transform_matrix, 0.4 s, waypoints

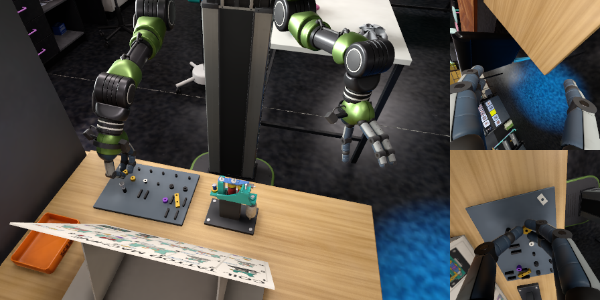R 493 -210 904, -5 0 -100, -99 14 5, 3, tips 0 -11 145, 12 8 147, -12 10 147. L 413 403 1009, 61 33 -72, -63 -34 -70, 126, tips 0 75 145, 12 -74 147, -12 -74 147. Base. Camera 952 165 1533, -68 -13 -72, -20 98 1
right matrix: -0.139 -0.989 -0.049 0.493 -0.990 0.140 0.002 -0.210 0.005 0.049 -0.999 0.904; gripper: 0.003; thumb: 0.000 -0.011 0.145; index: 0.012 0.008 0.147; middle: -0.012 0.010 0.147
left matrix: 0.479 -0.632 0.609 0.413 -0.878 -0.342 0.335 0.403 -0.003 -0.695 -0.719 1.009; gripper: 0.126; thumb: 0.000 0.075 0.145; index: 0.012 -0.074 0.147; middle: -0.012 -0.074 0.147
base: 0.000 0.000 0.000

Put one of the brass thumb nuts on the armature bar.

right matrix: 0.135 -0.989 -0.063 0.522 -0.991 -0.135 0.010 -0.052 -0.018 0.061 -0.998 0.978; gripper: 0.000; thumb: 0.000 -0.007 0.143; index: 0.012 0.004 0.146; middle: -0.012 0.007 0.146
left matrix: 0.479 -0.632 0.609 0.413 -0.878 -0.342 0.334 0.403 -0.003 -0.695 -0.719 1.009
